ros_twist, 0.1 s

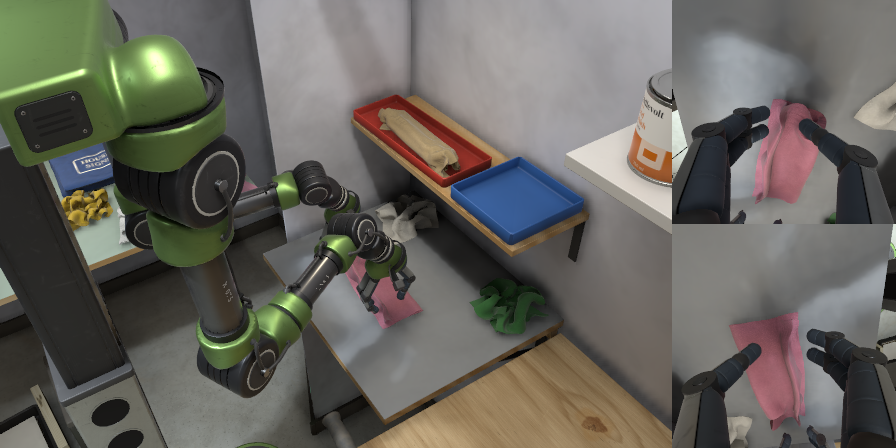R 472 -68 964, 0 1 -100, -99 13 0, 50, tips 0 -34 145, 12 33 147, -12 33 147. L 489 136 957, 0 0 -100, 100 5 0, 32, tips 0 25 145, 12 -23 146, -12 -24 147. Base. Camera -50 -884 1997, 35 68 -64, 86 -50 -7

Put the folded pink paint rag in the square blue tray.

right_twist: {linear: {x: 0.015, y: 0.038, z: 0.044}, angular: {x: -0.02, y: 0.04, z: -0.65}}
right_gripper: {position: 0.050}
right_thumb: {thumb_x: 0.000, thumb_y: 0.000, thumb_z: 0.000}
right_index: {index_x: 0.000, index_y: 0.000, index_z: 0.000}
right_middle: {middle_x: 0.000, middle_y: 0.000, middle_z: 0.000}
left_twist: {linear: {x: -0.051, y: 0.045, z: 0.064}, angular: {x: -0.03, y: -0.04, z: 0.05}}
left_gripper: {position: 0.032}
left_thumb: {thumb_x: 0.000, thumb_y: 0.000, thumb_z: 0.000}
left_index: {index_x: 0.000, index_y: 0.000, index_z: 0.000}
left_middle: {middle_x: 0.000, middle_y: 0.000, middle_z: 0.000}
cmd_vel: {linear: {x: 0.000, y: 0.000}, angular: {z: 0.00}}
